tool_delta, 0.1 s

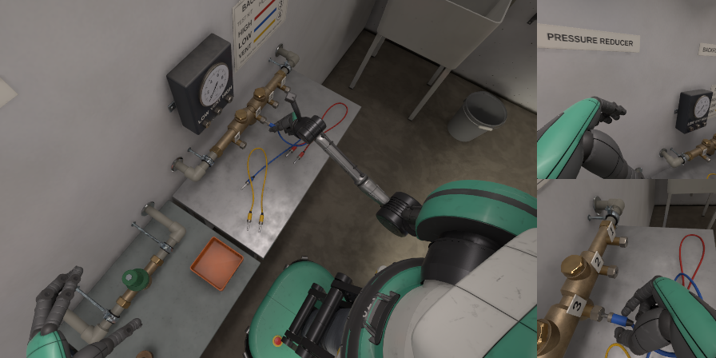R 82 859 573, -67 73 13, 51 34 79, 7, tips 14 31 125, 15 63 126, 6 43 73, -10 40 65, -21 39 59. L -211 502 14, 22 65 73, 71 40 -58, 96, tips 15 12 123, 21 -106 124, 4 -106 125, -13 -107 122, -28 -104 102. Base. Camera 990, 6 91 40, 100 -7 0

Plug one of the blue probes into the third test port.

R500500501500500500499t501500500i500500500m500500501r500500501l500500500 L499499500 B500500500
